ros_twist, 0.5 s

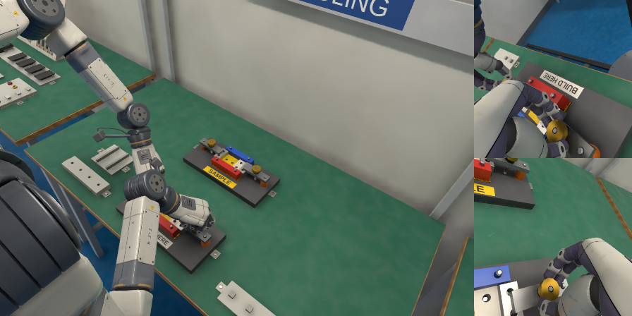R 414 -105 76, 0 1 -100, 74 -67 -1, 22, tips 15 27 124, 23 65 125, 5 64 125, -10 42 57, -22 41 51. L 416 91 76, 0 -1 -100, 46 89 -1, 22, tips 15 -28 124, 24 -64 126, 6 -65 125, -10 -42 56, -22 -41 51. Base. Camera 74 -478 832, 58 42 -70, 62 -79 4

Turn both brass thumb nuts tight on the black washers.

right_twist: {linear: {x: 0.000, y: 0.001, z: 0.002}, angular: {x: -0.01, y: -0.01, z: -0.41}}
right_gripper: {position: 0.008}
right_thumb: {thumb_x: 0.000, thumb_y: 0.000, thumb_z: 0.000}
right_index: {index_x: 0.000, index_y: 0.000, index_z: 0.000}
right_middle: {middle_x: 0.000, middle_y: 0.000, middle_z: 0.000}
right_ring: {ring_x: 0.000, ring_y: 0.000, ring_z: 0.000}
right_little: {little_x: 0.000, little_y: 0.000, little_z: 0.000}
left_twist: {linear: {x: 0.000, y: 0.001, z: 0.000}, angular: {x: 0.01, y: -0.01, z: -0.42}}
left_gripper: {position: 0.007}
left_thumb: {thumb_x: 0.000, thumb_y: 0.000, thumb_z: 0.000}
left_index: {index_x: 0.000, index_y: 0.000, index_z: 0.000}
left_middle: {middle_x: 0.000, middle_y: 0.000, middle_z: 0.000}
left_ring: {ring_x: 0.000, ring_y: 0.000, ring_z: 0.000}
left_little: {little_x: 0.000, little_y: 0.000, little_z: 0.000}
cmd_vel: {linear: {x: 0.000, y: 0.000}, angular: {z: 0.000}}
